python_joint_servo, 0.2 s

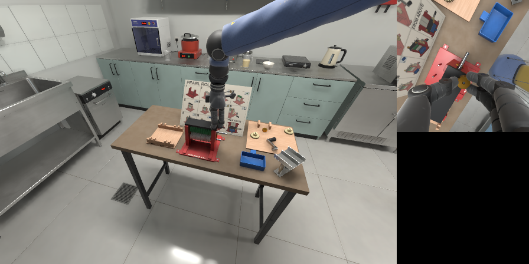R joints 125 19 -127 102 -59 26 -20, 771 -58 193, 1 0 -100, -98 -18 -1, 16, tips 0 -20 176, 15 17 176, -15 19 177. Torso joints 683. Base. Head 2 39. Camera 144 -2 649, 77 3 -63, 4 -100 0
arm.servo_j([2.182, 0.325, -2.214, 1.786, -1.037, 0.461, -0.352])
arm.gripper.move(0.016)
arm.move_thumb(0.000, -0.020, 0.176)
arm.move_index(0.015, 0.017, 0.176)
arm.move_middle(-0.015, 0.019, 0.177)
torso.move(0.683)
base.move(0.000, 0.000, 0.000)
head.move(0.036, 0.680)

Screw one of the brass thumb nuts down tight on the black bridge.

arm.servo_j([2.147, 0.348, -2.157, 1.785, -1.091, 0.436, 0.061])
arm.gripper.move(0.001)
arm.move_thumb(0.000, 0.005, 0.164)
arm.move_index(0.015, 0.002, 0.171)
arm.move_middle(-0.015, -0.001, 0.169)
